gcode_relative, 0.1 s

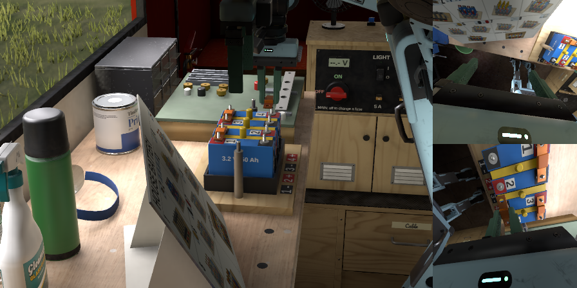R 367 -13 186, 0 -1 -100, 100 0 0, 18. L 375 340 345, 0 0 -100, 0 -100 0, 110. Base. Camera 228 1389 669, 16 -91 -39, -99 -17 -2

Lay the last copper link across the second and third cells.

T1 G91 G1 X-0.4 Y3.8 Z-4.7 A0.0 B0.0 C0.0 S0.0
